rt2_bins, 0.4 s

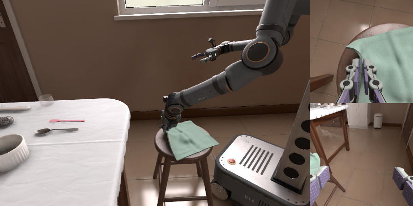R 548 -95 718, 46 85 -26, 87 -48 -5, 106. L 395 390 514, 44 -26 -86, -52 -86 -1, 5. Camera -100 970 1054, 62 -63 -46, -73 -68 -4

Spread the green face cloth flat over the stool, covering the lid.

0 128 128 128 128 128 128 0 139 141 118 128 128 128 238
